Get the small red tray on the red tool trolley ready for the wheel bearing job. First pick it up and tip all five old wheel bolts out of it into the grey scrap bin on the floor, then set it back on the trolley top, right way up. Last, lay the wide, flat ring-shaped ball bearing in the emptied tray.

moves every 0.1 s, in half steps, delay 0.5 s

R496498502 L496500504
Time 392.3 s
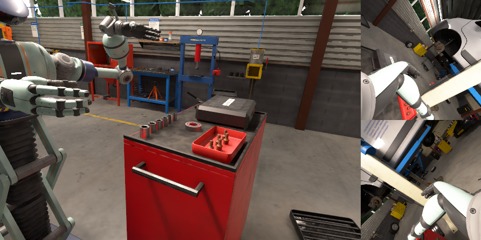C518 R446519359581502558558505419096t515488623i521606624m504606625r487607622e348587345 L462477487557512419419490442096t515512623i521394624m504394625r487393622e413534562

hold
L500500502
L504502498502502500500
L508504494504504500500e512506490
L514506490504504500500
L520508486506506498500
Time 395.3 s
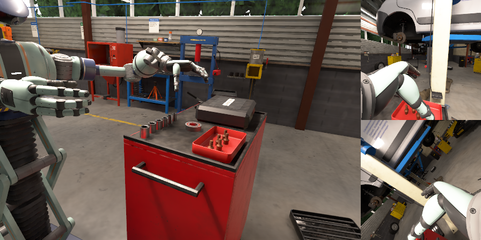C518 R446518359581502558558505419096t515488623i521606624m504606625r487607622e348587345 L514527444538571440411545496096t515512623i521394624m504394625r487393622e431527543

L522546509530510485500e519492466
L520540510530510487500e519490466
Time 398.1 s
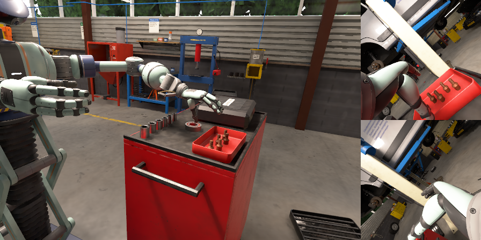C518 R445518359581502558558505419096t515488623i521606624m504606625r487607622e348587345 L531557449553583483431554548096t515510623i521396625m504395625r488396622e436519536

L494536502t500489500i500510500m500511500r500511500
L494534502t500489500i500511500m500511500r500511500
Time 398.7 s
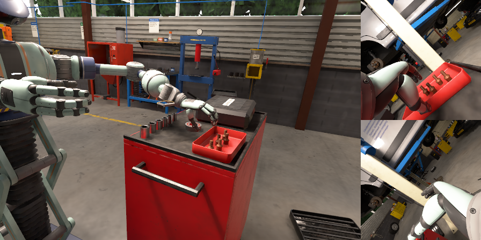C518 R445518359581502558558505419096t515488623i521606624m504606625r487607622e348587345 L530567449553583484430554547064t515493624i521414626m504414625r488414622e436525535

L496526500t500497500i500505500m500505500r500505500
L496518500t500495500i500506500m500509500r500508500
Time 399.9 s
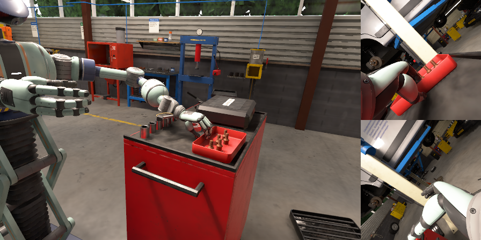C518 R445518359581502558558505419096t515488623i521606624m504606625r487607622e348587345 L530580449553583484430554547012t515466623i521440625m504438625r488439622e436533534

Lm501507498
L496496500500500498500
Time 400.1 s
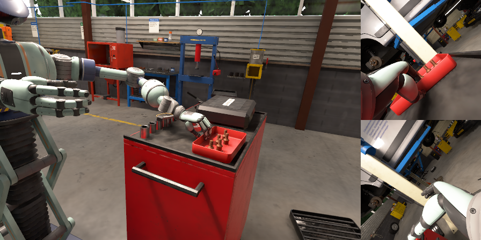C518 R446519359581502558558505419096t515488623i521606624m504606625r487607622e348587345 L530580449553583484430554547000t515459621i520445624m504444624r487442622e436533534

hold
hold
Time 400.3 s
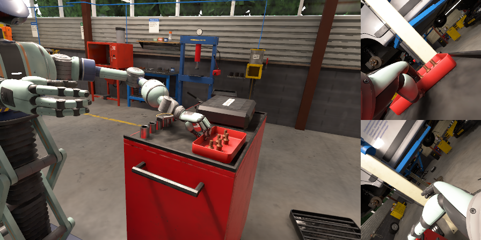C518 R446518359581502558558505419096t515488623i521606624m504606625r487607622e348587345 L530580449553583484430553547000t516458621i520445624m504444623r487443622e436533534

hold
L496492500
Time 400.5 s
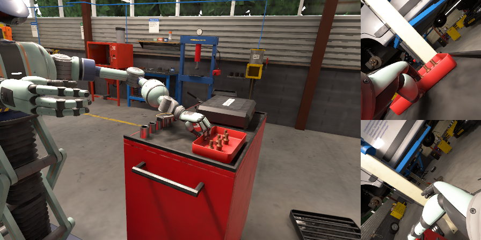C518 R446518359581502558558505419096t515488623i521606624m504606625r487607622e348587345 L530580449553584484430553547000t516458621i522445624m504444623r488443622e436533534

L496486500
L496474500
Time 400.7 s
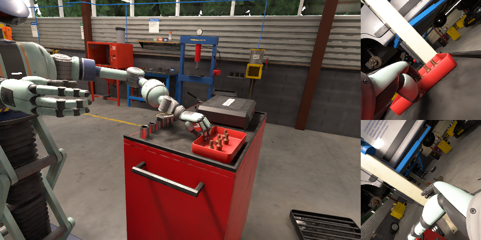C518 R446518359581502558558505419096t515488623i521606624m504606625r487607622e348587345 L530580449553583484430553547000t516458621i523445624m505445624r488444622e436533534

L496460502
L496444502
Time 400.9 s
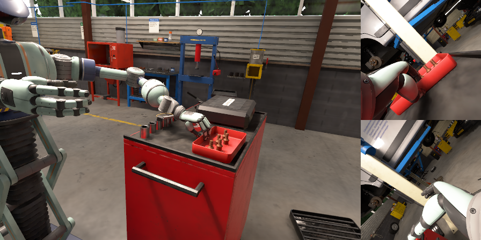C518 R446518359581502558558505419096t515488623i521606624m504606625r487607622e348587345 L530580449553583484430553547000t516458621i523445624m505445624r488444622e436533534

L496434502
L494428502
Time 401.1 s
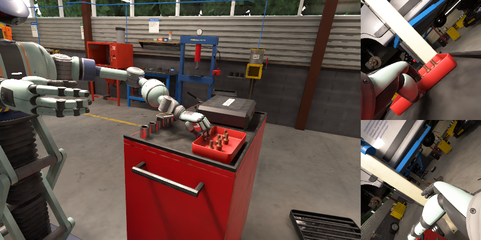C518 R446519359581502558558505419096t515488623i521606624m504606625r487607622e348587345 L530580449553584484430553547000t516459622i523445624m505445624r488444622e436532533

L496430502e510468482
L496448502e510474482
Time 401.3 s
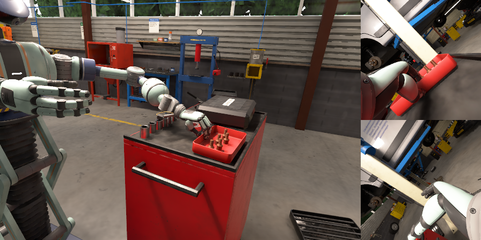C518 R446519359581502558558505419096t515488623i521606624m504606625r487607622e348587345 L530578449552584484429553547000t516459622i523445624m505445624r488444622e436532534

L496464502498500496500
L494482502
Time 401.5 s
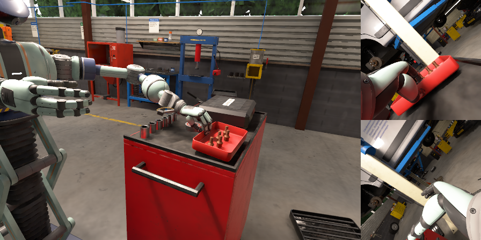C518 R446519359581502558558505419096t515488623i521606624m504606625r487607622e348587345 L530572449552584485429553547000t515459622i523445624m505445624r488443622e436529534

Lt505476489i497517493m500507496
L494492500496500496500
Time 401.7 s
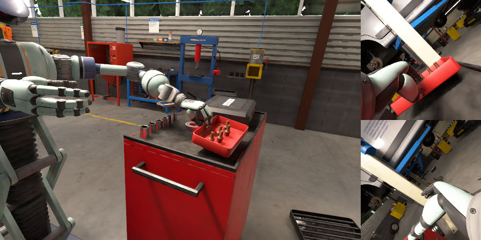C518 R446519359581502558558505419096t515488623i521606624m504606625r487607622e348587345 L530565449552584485429553547000t515459621i523445624m505445624r488442622e436525535

hold
L494492502498500496500
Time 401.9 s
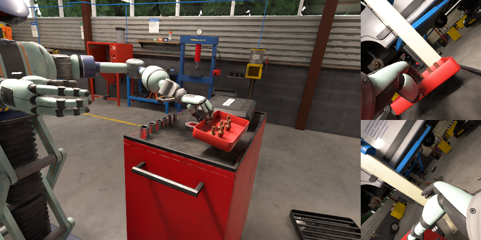C518 R446519359581502558558505419096t515488623i521606624m504606625r487607622e348588345 L530561449553584485430553547000t515459621i523445624m505445624r488442622e436521535

L494492502
L488490496500500496500
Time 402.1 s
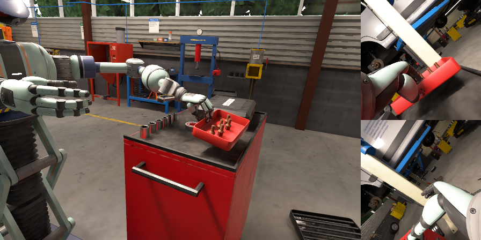C518 R446519359581502558558505419096t515488623i521606624m504606625r487607622e348587345 L530560449553584485430553547000t515459621i523445624m505444625r488442622e436521535

L478486485502500494500
L465478471504502492500t506474487i494516492r501509496
